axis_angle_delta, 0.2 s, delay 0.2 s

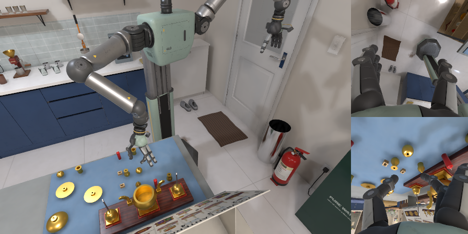R 383 -477 131, 21 -38 -90, 88 48 0, 49, tips 0 -34 145, 23 100 131, 0 32 146, -23 102 129. L 454 471 518, 0 0 -100, 0 -100 0, 126, tips 0 76 145, 23 -74 147, 0 -74 147, -23 -74 147. Base. Camera 1012 -666 906, -63 46 -63, 61 79 -3

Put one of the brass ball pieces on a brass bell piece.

right position: -0.2 -0.1 -5.9; rotation: -0.32 -0.20 0.93 0.8; gripper: 4.9; thumb: 0.0 0.0 0.0; index: 0.0 0.3 -0.3; middle: 0.0 0.0 0.0; ring: 0.0 0.0 0.0
left position: 0.2 0.0 -0.1; rotation: 0.00 1.00 -0.01 0.1
base: 0.0 0.0 0.0
